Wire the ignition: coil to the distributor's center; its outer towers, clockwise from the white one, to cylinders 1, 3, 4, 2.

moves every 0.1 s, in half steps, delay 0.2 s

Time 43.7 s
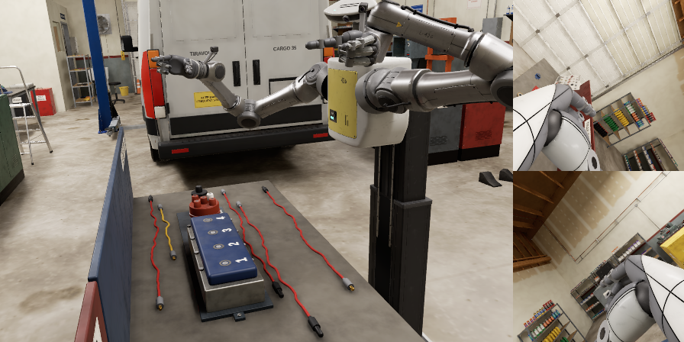C517 R428514618493504400405471506076t509490633i518611635m505554604r488553609e488576725 L534502476410497456457490590074t509510633i517388634m507453580r489457572e636524477

Rm500500495r500500496
Rm500500496
Rr500500499
hold
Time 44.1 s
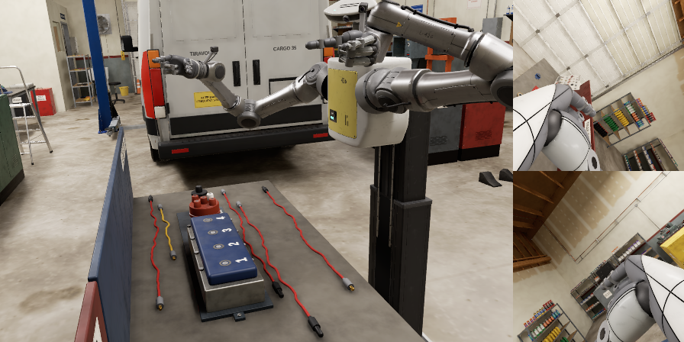C517 R428514618493504400405471506071t509490633i517608636m507547582r489543572e488576725 L534502476410497456457490590074t509510633i517388634m507453580r489457572e636524477

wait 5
Re500492506
Re501476518
Re502464528
R508488505494498500500t501505501i499500500 L498504502504504500500t501495501i500507501
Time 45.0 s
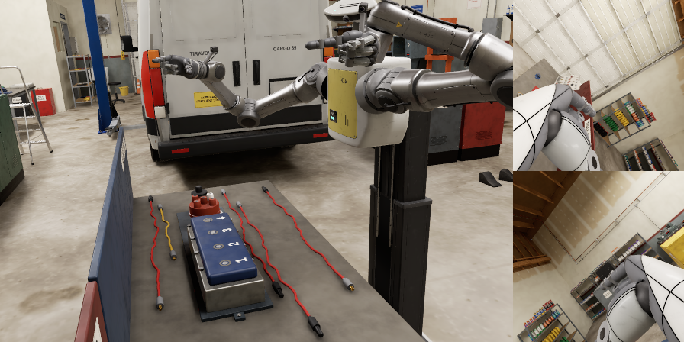C517 R428514618493504400405471506071t509490633i517608636m506547580r489543571e488575726 L534502476410497456457490590074t509510633i517388634m507453580r489457572e636524477

R519464508478490496500t501508501i499497500 L486522499516512503500t501492501i499511501
R529438510461482491500t502510501i500493500 L474538498529522508500t501490501i499512501
R535420519449478488500t502510500i500491500 L466546499539528513500t502490500i500511500
R536414529443476488500t501510500i500491500 L462548505545532515500t501491500i500511500
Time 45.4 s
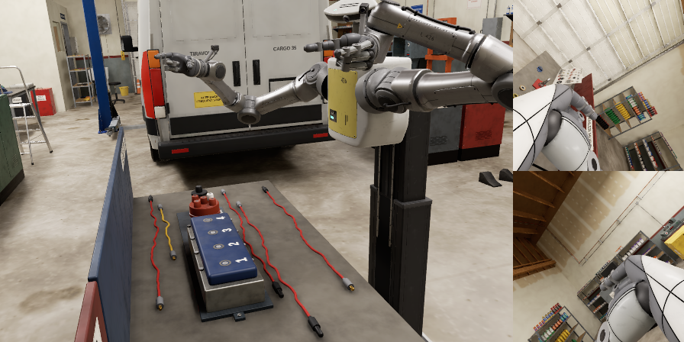C517 R431509619498494400404473504063t510496634i516605636m506547580r489543571e488572729 L532505476408499461462483591063t510504634i516397635m507453580r489457572e637525477

R531414538439474485500t502509500i500491500e497546458 L461544511551536520500t501491500i500511500
R525420546435472483500t502509500i500491500e494548445 L461538517554536524500t502491500i500510500e518544505
R514430551433470481500t502510500i500491499e497552440 L460530521556536526500t502490500i500510500
R502442558435470479500t502509500i500491500e497552430 L460522523556534530500t501491500i500511500
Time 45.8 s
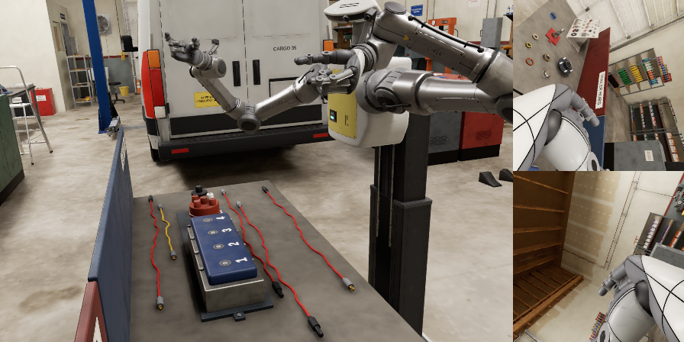C517 R437493624510460409402482497048t511507634i516595636m506547580r489543571e487579722 L524514477402497479483454587047t511494634i516409635m507453580r489457572e640533478

R491452564436472477500t502509500i500490500e498552422 L462512523558532532500t502491500i500510500
R483464565438472475500t501508500i500490500e500548420 L466502523560532535500t501492500i500505500
R477474566438474475500t501507500i500489500e502540426 L468494520559530537500t501493500i500503500
R471484568440476477500t501507500i500493500e503532432 L473488516559526537500t500501500i500504500
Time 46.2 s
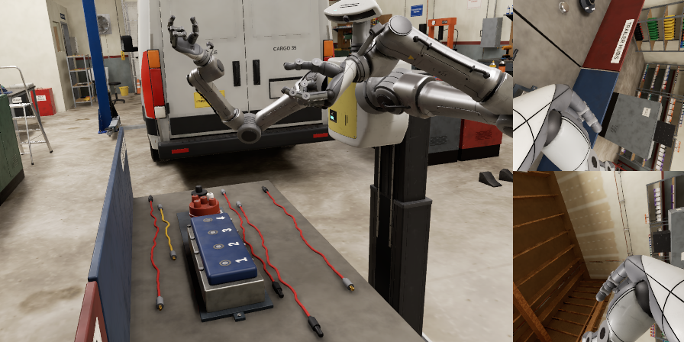C517 R437479637517423439402493482031t513518634i516583636m506547580r489543571e487589710 L515518482402480498514423562029t513482634i516422636m507453580r489457572e641542478

R467494570440476477500t502509500i500494500e505530432 L475482510559524537500t501489497i502516496m500500498r500499498
R459504569440478475500t500506499i501491498m500500499e503526436 L476478504559524539500t500498500i499501500m500500501r500499500
R457514567442480475500t500499500i500498500m500501500e505522438 L478476496559522539500t500498500i500499500m500500501
R451524562444480476500t500500501i499499500e507520440 L481476489559520539500t500501501i499492502r500500501
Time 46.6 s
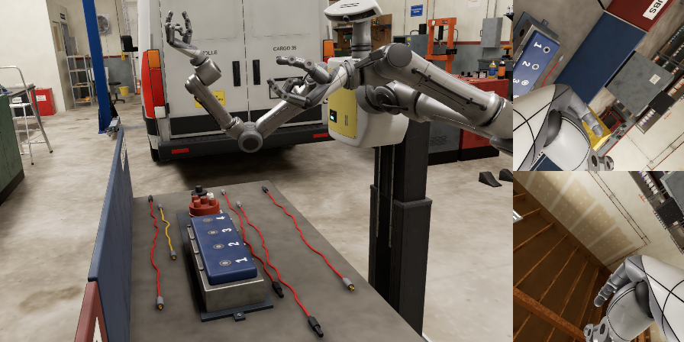C517 R430474654507401485407498464014t515529634i517572636m507547580r489543571e487595697 L508515485412452501548413514014t515473633i518433634m507453579r489456571e639553478

R451532560444482478500t500504499i500497499e507518436 L481476483561518537500e446586504
R449542558444482478500t502521494i503480493m500500497r500500497e507516434 L480480474563516537500t500499500
R448552554446484476500t501502500i500501500m500499500r499500500e509514434 L478484468563514537500
R446560550446486476500r500500501e508510446 L477490462564512535500
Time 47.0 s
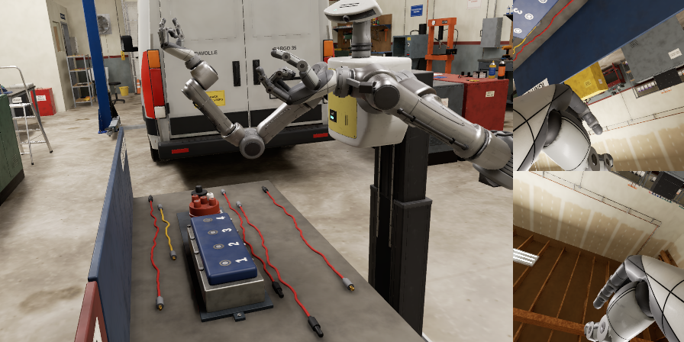C517 R420479667493402520411497454012t515530634i517569635m507547580r489543571e489599685 L505510481425434488566429476018t515474634i517427636m507453580r489456572e632567479

R448566544446488476500m500500502 L475496456564512535500
R451574540448490476500e507506464 L474506452564510533500
R451580534448490476500e506506480 L468516449566510529500
R456586531448492476500t500499500e505504488 L464524449566508527500
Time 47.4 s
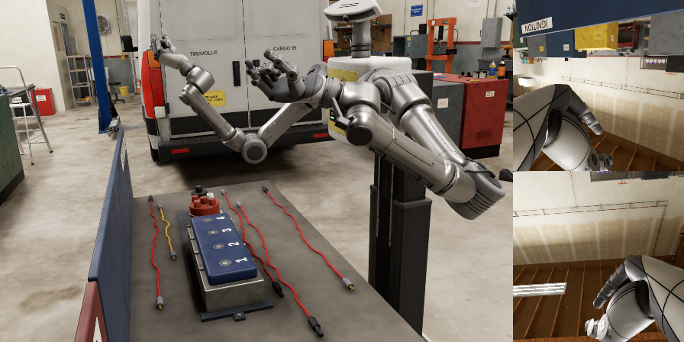C517 R406494679471423556416492446009t516533634i517569635m507547580r489543571e491602674 L499508470443429459576472442018t515473634i517426636m507453580r489456572e617585482

R460590523450494476500e504504494 L458534451566506525500
R463594517452496476500e504504496 L453546452566504523500
R467596512454496478500e502504496 L447558456567504521500
R471596506456498479500e502502500 L443566462565504517500
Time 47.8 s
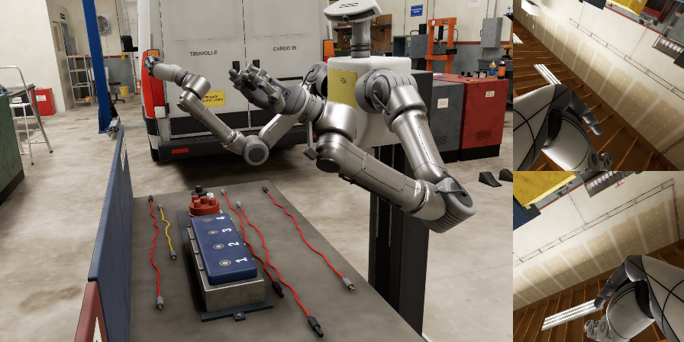C517 R396514685457453577417486445010t515532634i517569635m507547581r489543572e492603672 L491515457452447431574518435018t515473634i517426636m507453580r489456572e604595486

R476594498457498479500e502502502 L438572471561504513500
R480592496459500479500e500500502 L435576481560502509500
R485588493463500479500e500500506 L434578493556500506500
R489584489465500481500e502502498 L436580501554500504500
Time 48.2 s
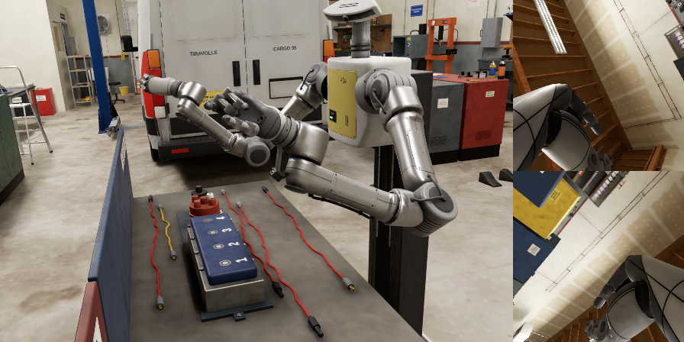C517 R390533686452482586416482449010t515532634i517569635m507547581r489543572e493604673 L480529449454473415568551447018t515473634i517426636m507453580r489456572e594597487

R493580487467500481500e503502492 L435580509550500502500
R495578484469502482500e500502494 L437578517546502500500
R497574482471502484500e500500500 L436578525544502497500
R500570480473502484500e500500500 L439578533544500495500
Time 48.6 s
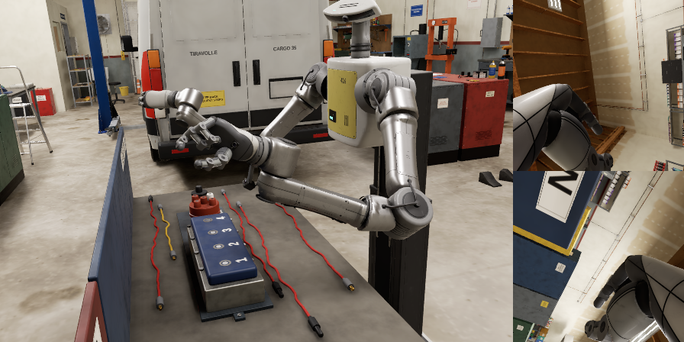C517 R387553683451511587413482453010t515532634i517569635m507547581r489543572e494605673 L466547447454506411566570471018t515473634i517426636m507453580r489456572e582601491

R502566478475502484500e503500490 L441576540542500495500
R500566476475500486500e500500494 L442574546539500493500
R500562470477498488500e500500498 L444572550537500491500
R500558468477498488500e497498508 L447570558535500489500
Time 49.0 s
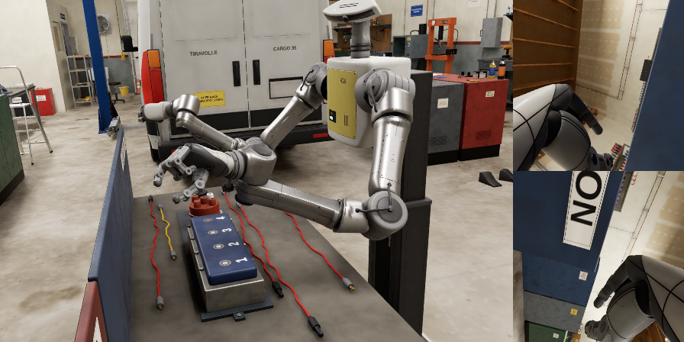C517 R387571677456535583410484459010t515532634i517569635m507547581r489543572e494606672 L450568455454538419567574497018t515473634i517426636m507453580r489456572e570604497

R501556464477498488500e498498500 L449568564535500489500
R501556464477496488500e500500494 L453566569533500488500
R503556462477496488500e500500498 L456564571531500486500
R505554462477498488500e500500494 L460564575529500484500
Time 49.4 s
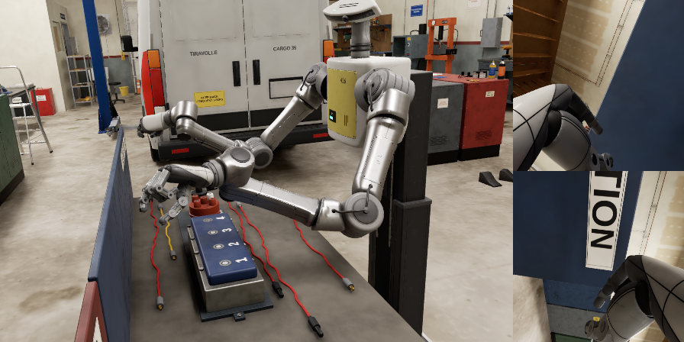C517 R386585669459551575409485460010t515532634i517569635m507547581r489543572e495607673 L439584467458560432573567515018t515473634i517426636m507453580r489456572e559607506

R509554461477498488500e500500494 L462560579527500484500
R509554459479498488500e500500498 L466560584527498482500
R511552461479500486500e498498504 L471556588526498480500
R513552461479500486500e496498502 L475552590524500480500
